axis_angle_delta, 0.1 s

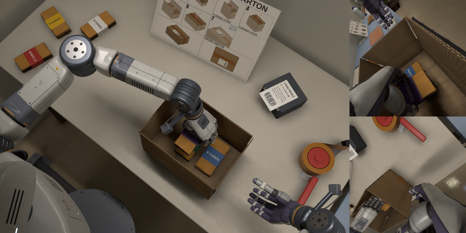R 555 -327 247, -20 96 -21, 5 -20 -98, 96, tips 15 -12 123, 21 105 125, 4 106 126, -13 107 122, -28 104 102. L 554 -74 131, -5 24 -97, -20 95 24, 59, tips 15 -9 125, 21 -83 126, 4 -83 125, -12 -82 121, -27 -80 109. Base. Camera 273 -303 1317, 22 25 -94, 76 -65 0

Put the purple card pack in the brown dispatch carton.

right position: 0.0 0.0 0.0; thumb: 0.0 0.0 0.0; index: 0.0 0.1 0.0; middle: 0.0 0.0 0.0; ring: 0.0 0.0 0.0; little: 0.0 0.0 0.0
left position: 0.0 0.0 -5.0; rotation: -0.69 -0.72 0.03 0.1; gripper: 4.5; thumb: 0.0 -1.3 -0.1; index: 0.0 0.7 0.0; middle: -0.1 0.4 -0.1; ring: 0.0 0.2 0.0; little: 0.0 0.0 0.0
base: 0.0 0.0 0.0
